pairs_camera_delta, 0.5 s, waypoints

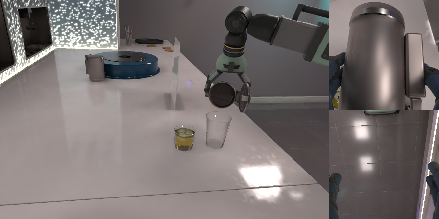R 708 -271 995, -4 91 40, -99 2 -15, 126, tips 0 -75 146, 12 74 147, -12 74 147. L 208 -55 804, 2 77 63, 97 14 -21, 102, tips 0 59 146, 12 -60 147, -12 -60 147. Camera 427, 5 -91 -40

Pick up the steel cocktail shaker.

R: position x=+0 y=+0 z=+0 | L: position x=-1 y=-4 z=-9 rotation rx=+9.1 ry=+1.4 rz=-2.2 grip=-15 thumb thumb_x=+0 thumb_y=-37 thumb_z=-2 index index_x=+0 index_y=+32 index_z=+0 middle middle_x=+0 middle_y=+31 middle_z=+1
